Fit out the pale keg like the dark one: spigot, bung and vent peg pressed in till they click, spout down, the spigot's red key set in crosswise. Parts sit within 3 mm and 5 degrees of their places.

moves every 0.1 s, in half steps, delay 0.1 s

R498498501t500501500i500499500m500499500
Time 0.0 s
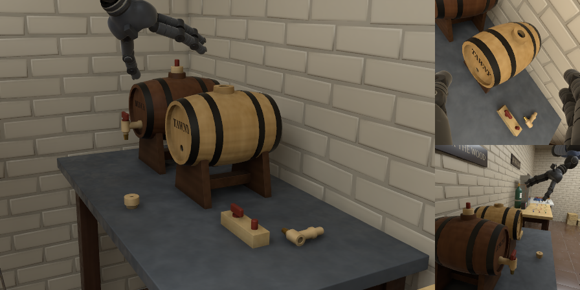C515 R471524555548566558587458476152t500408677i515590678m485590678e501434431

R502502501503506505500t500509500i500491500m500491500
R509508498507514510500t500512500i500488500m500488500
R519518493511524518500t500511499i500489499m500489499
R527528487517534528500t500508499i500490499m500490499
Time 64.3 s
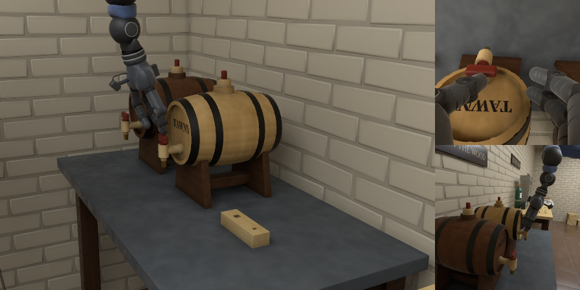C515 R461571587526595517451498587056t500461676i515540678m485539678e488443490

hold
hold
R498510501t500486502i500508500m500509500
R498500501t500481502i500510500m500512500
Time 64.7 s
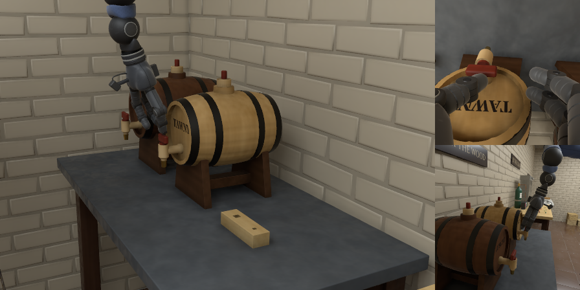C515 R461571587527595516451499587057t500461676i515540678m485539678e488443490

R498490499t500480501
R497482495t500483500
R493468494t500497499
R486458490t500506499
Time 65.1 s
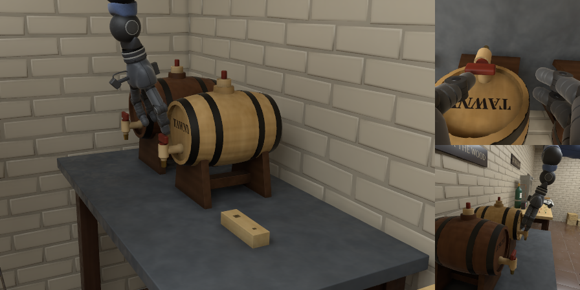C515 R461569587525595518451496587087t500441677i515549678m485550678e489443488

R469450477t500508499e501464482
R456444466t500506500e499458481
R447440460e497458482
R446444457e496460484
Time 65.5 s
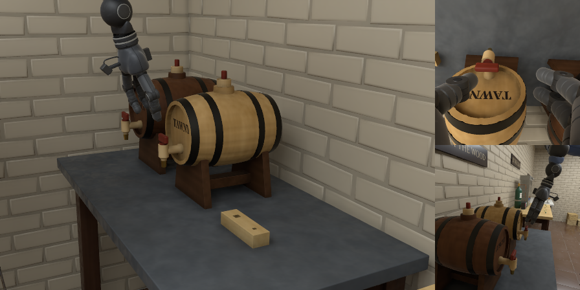C515 R455558583525595520451495587081t500447676i515550678m485550678e489435484

R452454463e495464488
R463464470e487450494
R475474480e482446497
R482482489e484456499
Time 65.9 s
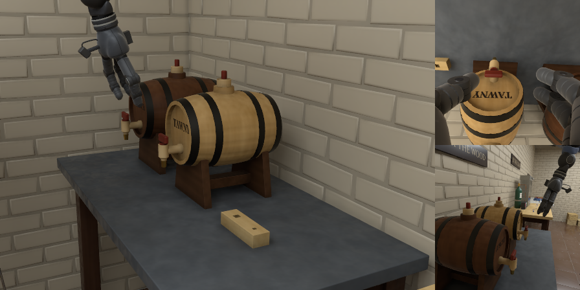C515 R445548574525595520451495587080t500448677i515550678m485551678e487424482

R489492495e495482496
Re502496494
hold
hold
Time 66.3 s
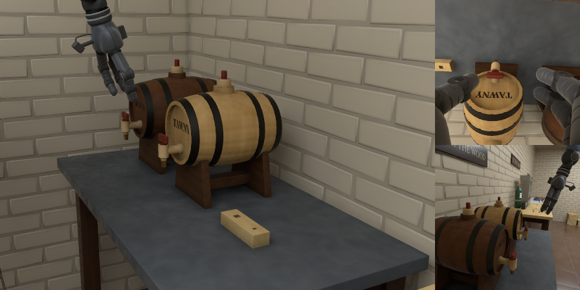C515 R443546573525595519451495587080t500448677i515550678m485551678e484418483

hold
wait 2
R496500499
hold
hold
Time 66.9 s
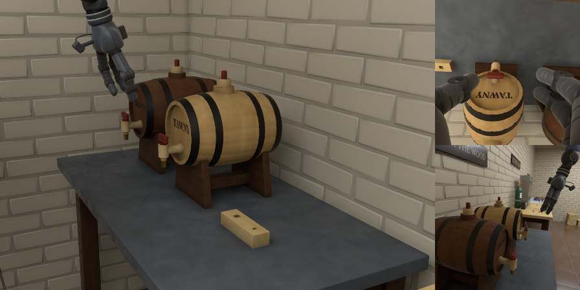C515 R443546572525595519451495587080t500448677i515550678m485551678e484418483

hold
hold
hold
hold
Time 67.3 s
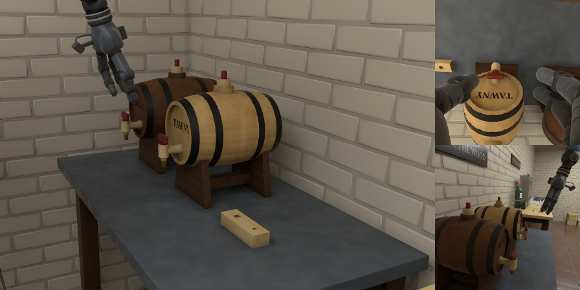C515 R443546572525595519451495587080t500448677i515550678m485551678e484418483

hold
hold
hold
hold
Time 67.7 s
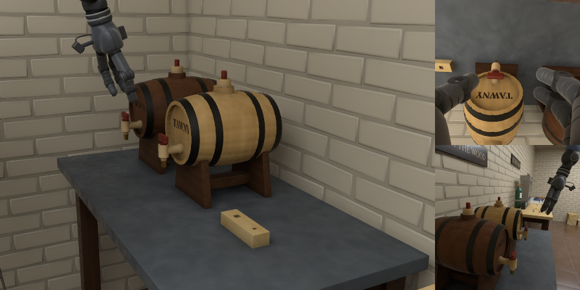C515 R443546572525595519451495587080t500448677i515550678m485551678e484418483

done
